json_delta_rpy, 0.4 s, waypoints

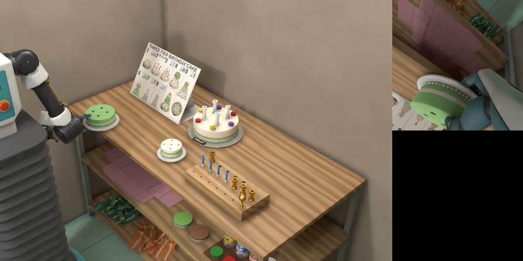R 175 -521 39, -3 -100 7, 0 -7 -100, 51, tips 15 18 124, 21 85 129, 4 83 126, -12 84 122, -28 87 109. Base. Camera -1752 502 1443, 61 -55 -57, -67 -74 0

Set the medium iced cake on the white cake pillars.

{"arm": {"position": {"x": 0.5, "y": -0.7, "z": 16.4}, "rotation": {"roll": -2.9, "pitch": -0.1, "yaw": -0.3}, "grip": 0.36, "thumb": {"thumb_x": 1.1, "thumb_y": 23.3, "thumb_z": -5.0}, "index": {"index_x": 0.0, "index_y": -5.7, "index_z": -1.5}, "middle": {"middle_x": 0.8, "middle_y": -19.9, "middle_z": -4.0}, "ring": {"ring_x": 0.0, "ring_y": -4.6, "ring_z": 0.0}, "little": {"little_x": 0.0, "little_y": -3.4, "little_z": 0.0}}, "base": {"forward": 0.1, "left": 0.4, "turn_left": 0.0}}
